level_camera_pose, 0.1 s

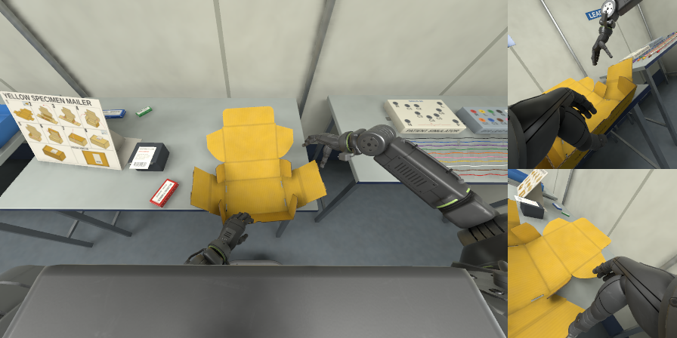R 214 497 378, -25 97 -2, -50 -11 86, 81, tips 13 -10 103, 18 89 104, 3 90 105, -11 90 102, -24 87 86. L -20 584 141, 39 86 32, -30 45 -84, 37, tips 12 -15 105, 17 -64 106, 4 -64 105, -10 -65 102, -23 -67 92. Base. Head 0 57. Camera 1452, 0 84 54, 100 0 0
R553624344475597498450489586081t500500500i500500500m500500500r500500500l500500500 L495646285539586532470545416037t500500500i500500500m500500500r500500500l500500500 B500500500 E500500

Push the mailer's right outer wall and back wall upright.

R559628350461591490460493592081t500501500i500499500l500501500 L502648288545582535488544411030t500496500i500505500m500504500r500504500l500505500
